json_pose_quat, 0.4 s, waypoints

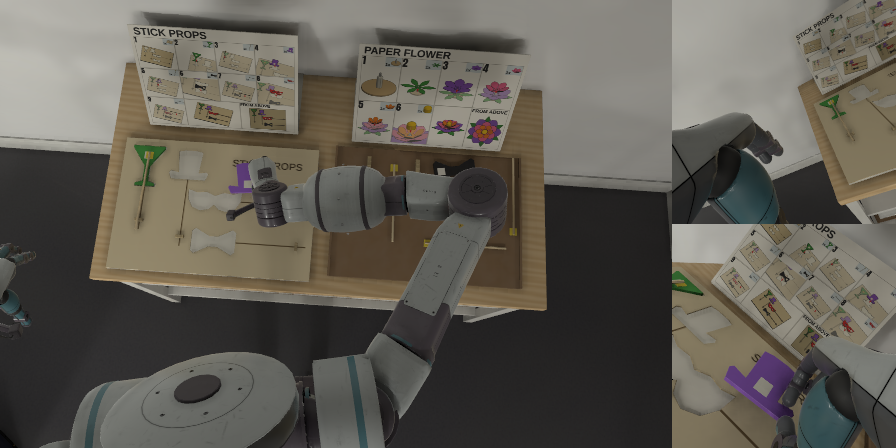R 629 -57 66, -1 2 -100, 100 4 -1, 5, tips 24 40 134, 27 74 136, 9 56 78. L 403 465 271, 0 1 -100, -100 0 0, 119, tips 21 14 152, 30 -130 154, 6 -130 154. Base. Camera 162 -167 1504, 23 -4 -97, -13 -99 1
{"right": {"position": [0.629, -0.057, 0.066], "rotation": [0.010, -0.692, -0.722, -0.003], "gripper": 0.005, "thumb": [0.024, 0.040, 0.134], "index": [0.027, 0.074, 0.136], "middle": [0.009, 0.056, 0.078]}, "left": {"position": [0.403, 0.465, 0.271], "rotation": [0.002, -0.707, 0.708, 0.002], "gripper": 0.119, "thumb": [0.021, 0.014, 0.152], "index": [0.030, -0.130, 0.154], "middle": [0.006, -0.130, 0.154]}, "base": [0.000, 0.000, 0.000]}

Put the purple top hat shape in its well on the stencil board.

{"right": {"position": [0.687, 0.076, 0.062], "rotation": [0.007, -0.703, -0.711, -0.010], "gripper": 0.000, "thumb": [0.025, 0.058, 0.125], "index": [0.030, 0.057, 0.126], "middle": [0.009, 0.056, 0.079]}, "left": {"rotation": [0.002, -0.707, 0.708, 0.001]}}
